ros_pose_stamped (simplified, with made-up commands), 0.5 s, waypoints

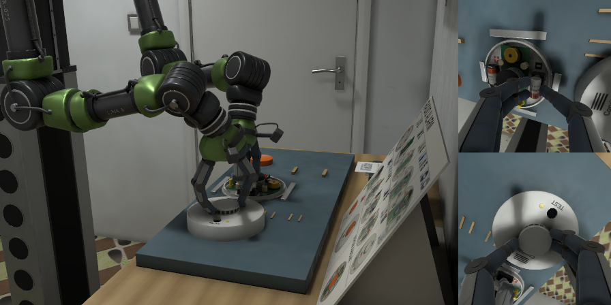R 487 -197 73, 1 0 -100, -78 -62 -1, 47, tips 0 -32 145, 12 32 147, -12 32 147. L 487 -55 68, 1 25 -97, -1 -97 -25, 12, tips 0 15 145, 12 -14 146, -12 -14 146. Base. Camera 798 -1022 431, -33 90 -28, 94 33 -3
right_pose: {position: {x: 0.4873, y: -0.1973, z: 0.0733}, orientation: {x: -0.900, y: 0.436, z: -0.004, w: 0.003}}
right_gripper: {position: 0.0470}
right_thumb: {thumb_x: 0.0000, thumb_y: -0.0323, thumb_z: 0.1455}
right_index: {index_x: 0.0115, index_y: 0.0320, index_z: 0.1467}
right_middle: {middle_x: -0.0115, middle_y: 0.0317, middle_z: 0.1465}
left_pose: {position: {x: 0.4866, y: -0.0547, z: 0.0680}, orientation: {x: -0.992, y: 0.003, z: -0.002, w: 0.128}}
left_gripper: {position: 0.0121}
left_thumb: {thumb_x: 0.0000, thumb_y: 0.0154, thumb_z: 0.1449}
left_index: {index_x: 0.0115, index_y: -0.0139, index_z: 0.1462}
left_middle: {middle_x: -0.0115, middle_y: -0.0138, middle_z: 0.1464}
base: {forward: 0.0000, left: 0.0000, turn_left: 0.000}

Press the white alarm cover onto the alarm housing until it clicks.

right_pose: {position: {x: 0.4872, y: -0.1970, z: 0.0734}, orientation: {x: -0.903, y: 0.430, z: -0.002, w: 0.001}}
right_gripper: {position: 0.0324}
right_thumb: {thumb_x: 0.0000, thumb_y: -0.0265, thumb_z: 0.1440}
right_index: {index_x: 0.0115, index_y: 0.0264, index_z: 0.1461}
right_middle: {middle_x: -0.0115, middle_y: 0.0261, middle_z: 0.1457}
left_pose: {position: {x: 0.4853, y: -0.0546, z: 0.0622}, orientation: {x: -0.992, y: -0.006, z: 0.008, w: 0.127}}
left_gripper: {position: 0.0000}
left_thumb: {thumb_x: 0.0000, thumb_y: 0.0098, thumb_z: 0.1429}
left_index: {index_x: 0.0115, index_y: -0.0094, index_z: 0.1445}
left_middle: {middle_x: -0.0115, middle_y: -0.0091, middle_z: 0.1446}
base: {forward: -0.0002, left: 0.0003, turn_left: 0.000}
